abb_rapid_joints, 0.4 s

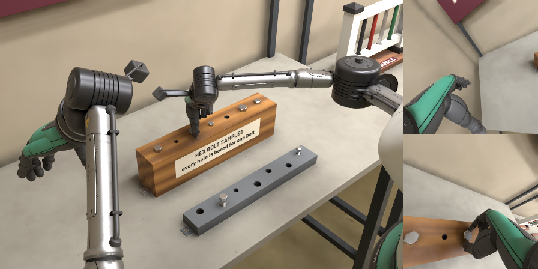R joints 89 45 -85 78 49 -87 86, 628 -329 127, -1 0 -100, 60 -80 0, 14, tips 15 27 124, 16 68 125, 6 45 63, -10 42 56, -22 41 51. L joints 98 35 -60 89 63 -97 45, 577 144 354, 0 0 -100, -100 0 0, 96, tips 15 12 123, 21 -106 124, 4 -106 125, -13 -107 122, -28 -104 102. Torso joints 278. Base. Camera 132 515 837, 39 -70 -60, -88 -48 -1
T_ROB_R: MoveAbsJ [89.3,45.0,-85.5,77.8,49.1,-87.2,86.5], vmax, fine, tool0;
T_ROB_R: g_MoveTo 13.7;
T_ROB_R: Set_thumb [14.7,27.4,124.1];
T_ROB_R: Set_index [15.5,67.6,124.8];
T_ROB_R: Set_middle [6.3,44.6,62.9];
T_ROB_R: Set_ring [-9.7,41.8,56.4];
T_ROB_R: Set_little [-21.8,41.3,50.9];
T_ROB_L: MoveAbsJ [98.3,35.5,-60.2,88.9,62.6,-97.1,44.5], vmax, fine, tool0;
T_ROB_L: g_MoveTo 96.0;
T_ROB_L: Set_thumb [15.1,12.0,123.1];
T_ROB_L: Set_index [21.1,-105.7,124.2];
T_ROB_L: Set_middle [4.0,-106.2,125.3];
T_ROB_L: Set_ring [-12.5,-106.9,121.5];
T_ROB_L: Set_little [-28.1,-104.4,102.2];
Set_torso [277.6];
Set_base [0.0,0.0,0.0];

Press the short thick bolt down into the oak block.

T_ROB_R: MoveAbsJ [89.6,44.9,-85.3,77.6,49.3,-87.5,86.1], vmax, fine, tool0;
T_ROB_R: g_MoveTo 27.9;
T_ROB_R: Set_thumb [14.8,17.3,124.1];
T_ROB_R: Set_index [14.6,77.3,125.8];
T_ROB_R: Set_middle [6.3,43.6,73.5];
T_ROB_R: Set_ring [-9.7,40.8,62.4];
T_ROB_R: Set_little [-21.0,38.1,56.7];
T_ROB_L: MoveAbsJ [98.3,35.4,-60.2,88.8,62.6,-97.1,44.5], vmax, fine, tool0;
